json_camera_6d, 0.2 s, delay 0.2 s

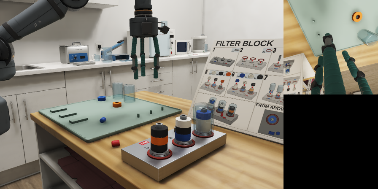R 12 -74 873, 3 97 22, -93 -5 36, 67. Base. Camera 267, -2 -98 -22
{"arm": {"position": [0.012, -0.074, 0.873], "rotation": [-0.363, 0.216, -0.906, -0.931, -0.053, 0.361], "gripper": 0.067}, "base": [0.000, 0.000, 0.000]}

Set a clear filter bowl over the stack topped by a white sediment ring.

{"arm": {"position": [-0.029, -0.093, 0.954], "rotation": [-0.079, 0.224, -0.971, -0.997, 0.004, 0.082], "gripper": 0.067}, "base": [0.000, 0.000, 0.000]}
